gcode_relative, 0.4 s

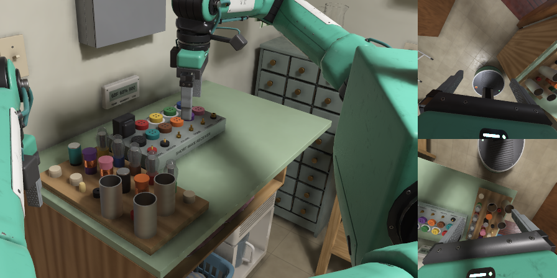R 437 -243 1212, 0 -1 -100, 0 100 -1, 110. L 624 140 1163, 0 -1 -100, 0 -100 1, 110. Base. Camera 310 554 1572, 9 -87 -49, -99 -14 6

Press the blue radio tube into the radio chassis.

T1 G91 G1 X-0.2 Y-2.2 Z-0.4
T2 G91 G1 X-0.2 Y-2.1 Z0.3
M100 (base) -0.9 -1.3 -0.1
